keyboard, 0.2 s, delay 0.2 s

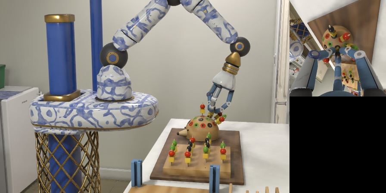R 257 384 1609, -38 93 -3, 50 18 -85, 13, tips 0 -15 147, 12 7 146, -12 8 147. Base. Camera 503, 0 20 98, 100 1 0

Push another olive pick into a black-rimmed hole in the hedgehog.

> z2 thumb 0 -4 1 index 3 1 1 middle -4 3 1
